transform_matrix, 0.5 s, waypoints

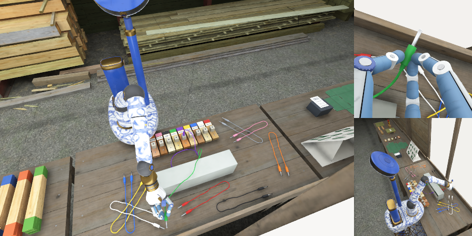R 716 72 168, 63 7 -77, -12 -98 -18, 6, tips 0 -23 146, 7 1 148, -3 1 145. Base. Camera 920 102 1092, -61 18 -77, 31 95 -3
matrix: 0.768 -0.123 0.629 0.716 -0.210 -0.976 0.066 0.072 0.605 -0.183 -0.775 0.168; gripper: 0.006; thumb: 0.000 -0.023 0.146; index: 0.007 0.001 0.148; middle: -0.003 0.001 0.145
base: 0.000 0.000 0.000

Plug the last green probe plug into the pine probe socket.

matrix: 0.697 -0.225 0.681 0.632 -0.344 -0.938 0.041 0.116 0.630 -0.263 -0.731 0.182; gripper: 0.014; thumb: 0.000 -0.008 0.140; index: -0.017 -0.010 0.131; middle: 0.015 -0.009 0.132
